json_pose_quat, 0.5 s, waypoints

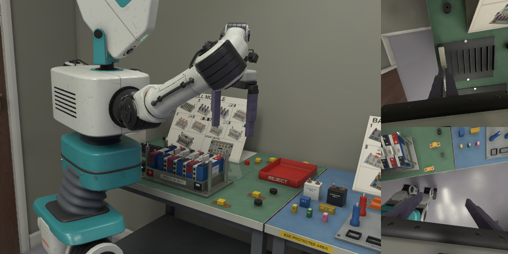R 297 -325 1128, 0 0 -100, 0 -100 0, 128. L 469 530 919, 0 0 -100, 30 -95 0, 7. Base. Camera -478 -1123 1399, 60 76 -24, 79 -61 3
{"right": {"position": [0.297, -0.325, 1.128], "rotation": [0.000, 1.000, 0.000, 0.000], "gripper": 0.128}, "left": {"position": [0.469, 0.530, 0.919], "rotation": [0.002, -0.989, -0.151, 0.002], "gripper": 0.007}, "base": [0.000, 0.000, 0.000]}

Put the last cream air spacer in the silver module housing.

{"left": {"position": [0.467, 0.519, 1.034], "rotation": [0.001, -0.989, -0.151, 0.001], "gripper": 0.000}}
